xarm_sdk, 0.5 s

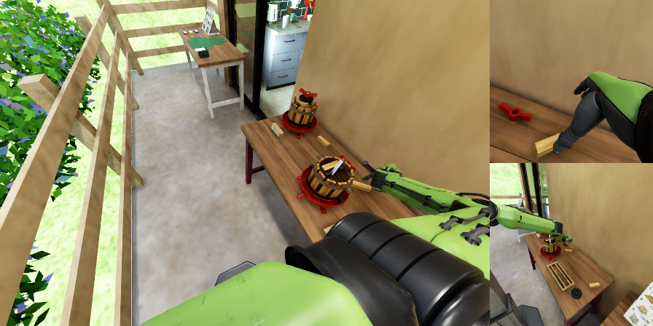R 272 -769 162, 28 -32 -91, -3 -95 32, 71, tips 15 -12 123, 15 106 124, 6 43 74, -10 40 66. Base. Head -23 53. Camera 119 -29 806, 56 -24 -80, -39 -92 0
arm.set_servo_cartesian([271.8, -769.2, 161.7, 160.4, -16.1, 3.6])
arm.set_gripper_position(630)
arm.move_thumb(15.3, -11.8, 123.1)
arm.move_index(15.1, 105.6, 123.7)
arm.move_middle(6.0, 43.2, 73.9)
arm.move_ring(-9.8, 40.4, 65.6)
base.move(0.0, 0.0, 0.0)
head.move(-22.9, 52.7)

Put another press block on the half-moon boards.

arm.set_servo_cartesian([155.9, -755.2, 109.0, 174.1, -16.0, 0.2])
arm.set_gripper_position(629)
arm.move_thumb(15.3, -11.4, 123.4)
arm.move_index(15.8, 105.2, 124.0)
arm.move_middle(6.1, 43.7, 73.4)
arm.move_ring(-9.8, 40.4, 65.7)
base.move(-0.1, 0.0, 0.0)
